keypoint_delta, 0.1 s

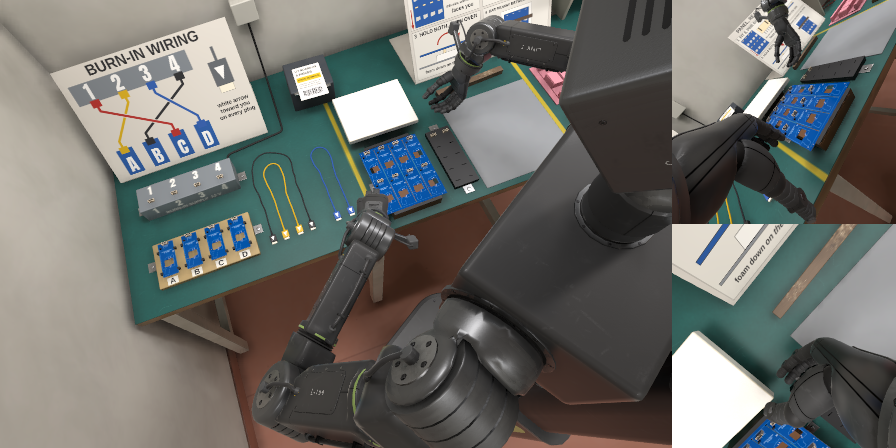R 162 857 725, -82 50 -27, 47 87 16, 32, tips 13 17 104, 18 61 106, 3 62 105, -10 62 102, -23 64 92. L 21 848 392, 1 100 9, -9 9 -99, 79, tips 13 6 104, 18 -85 106, 3 -85 105, -10 -86 102, -23 -82 89. Base. Camera 1738, -8 91 41, 100 9 0

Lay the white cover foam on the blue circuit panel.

R496512499501502501496494499t500500500r500500500l500499500 L500500500501499504500500495t500500501i500500500m500499500l499497498
